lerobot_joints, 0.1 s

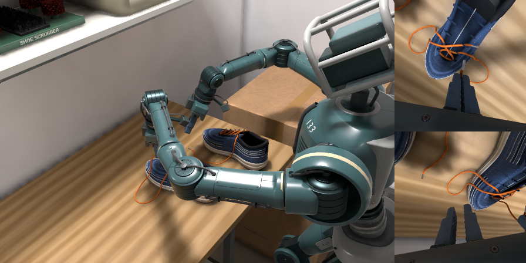R joints 95 37 -95 96 84 -64 36, 552 -98 151, 34 26 -91, -45 89 8, 14. L joints 84 13 -74 64 77 -96 63, 578 62 147, 7 -5 -100, -25 97 -6, 2. Torso joints 373. Base. Camera 24 884 919, 37 -73 -57, -90 -43 -3
{"right_j1.pos": 95.4, "right_j2.pos": 36.7, "right_j3.pos": -95.3, "right_j4.pos": 96.0, "right_j5.pos": 83.9, "right_j6.pos": -64.4, "right_j7.pos": 35.9, "right_grip.pos": 12, "left_j1.pos": 84.1, "left_j2.pos": 13.3, "left_j3.pos": -73.7, "left_j4.pos": 64.1, "left_j5.pos": 77.1, "left_j6.pos": -96.2, "left_j7.pos": 63.2, "left_grip.pos": 2, "t1.pos": 372.8, "forward.pos": 0.0, "left.pos": 0.0, "turn_left.pos": 0.0}

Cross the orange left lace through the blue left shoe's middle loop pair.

{"right_j1.pos": 91.8, "right_j2.pos": 41.1, "right_j3.pos": -91.7, "right_j4.pos": 95.6, "right_j5.pos": 90.1, "right_j6.pos": -59.5, "right_j7.pos": 14.8, "right_grip.pos": 12, "left_j1.pos": 84.5, "left_j2.pos": 8.2, "left_j3.pos": -74.3, "left_j4.pos": 58.1, "left_j5.pos": 76.9, "left_j6.pos": -99.2, "left_j7.pos": 72.0, "left_grip.pos": 0, "t1.pos": 372.9, "forward.pos": 0.0, "left.pos": -0.1, "turn_left.pos": 0.0}
